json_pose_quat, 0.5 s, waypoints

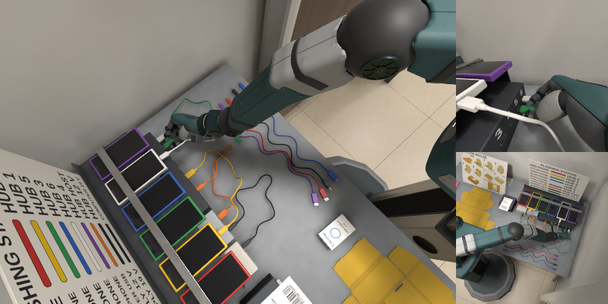R 590 500 40, 4 73 -68, 100 -7 -1, 2, tips 14 36 124, 18 61 126, 7 45 62. Base. Camera 258 502 719, 27 -16 -95, -64 -77 -5
{"arm": {"position": [0.590, 0.500, 0.040], "rotation": [0.277, -0.672, -0.623, -0.290], "gripper": 0.002, "thumb": [0.014, 0.036, 0.124], "index": [0.018, 0.061, 0.126], "middle": [0.007, 0.045, 0.062]}, "base": [0.000, 0.000, 0.000]}

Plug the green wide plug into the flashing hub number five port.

{"arm": {"position": [0.588, 0.505, 0.040], "rotation": [0.275, -0.670, -0.627, -0.287], "gripper": 0.000, "thumb": [0.020, 0.055, 0.117], "index": [0.019, 0.039, 0.118], "middle": [0.006, 0.045, 0.063]}}
